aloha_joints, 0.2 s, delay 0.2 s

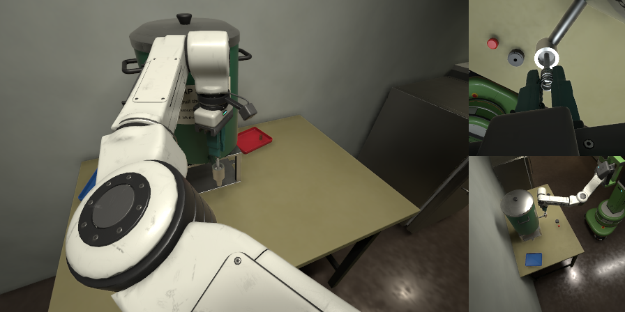R joints -38 82 72 61 -74 -102 -66, 939 61 269, 0 0 -100, 72 -70 0, 14. Torso joints 454. Base. Head -20 40. Camera 522 166 605, 72 -26 -64, -34 -94 0
[-0.660, 1.435, 1.252, 1.060, -1.290, -1.776, -1.147, 0.15, 0.454, 0.000, 0.000, 0.000, -0.350, 0.700]

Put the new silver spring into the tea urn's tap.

[-0.662, 1.419, 1.257, 1.063, -1.279, -1.764, -1.146, 0.10, 0.454, 0.000, 0.000, 0.000, -0.349, 0.700]
